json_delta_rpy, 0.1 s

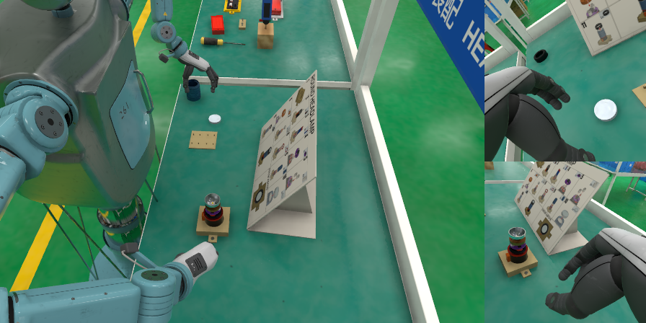R 301 -308 183, -27 40 -88, 83 56 0, 12, tips 16 28 124, 15 66 125, 6 43 74. L 231 379 106, 1 -17 -98, -99 -15 1, 74, tips 16 -2 124, 24 -91 126, 6 -91 125. Base. Camera 414 -670 904, -2 67 -75, 100 4 1

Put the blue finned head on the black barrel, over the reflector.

{"right": {"grip": 0.12}, "left": {"position": {"x": -9.5, "y": 22.0, "z": -0.3}, "rotation": {"roll": 1.8, "pitch": 0.2, "yaw": 1.2}}}
